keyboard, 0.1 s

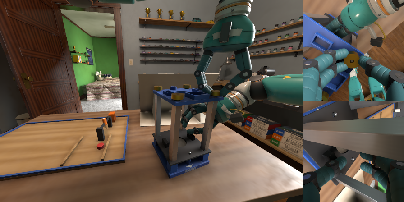R 128 187 307, -81 58 4, -58 -81 3, 22, tips 0 -20 146, 12 19 146, -12 19 146. L 164 49 252, 0 100 0, 78 0 -63, 15, tips 0 16 144, 12 -16 146, -12 -15 146. Base. Head 19 17. Camera 285, 0 30 96, 100 0 0

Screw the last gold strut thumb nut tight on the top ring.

R> z3 L> e13 x14
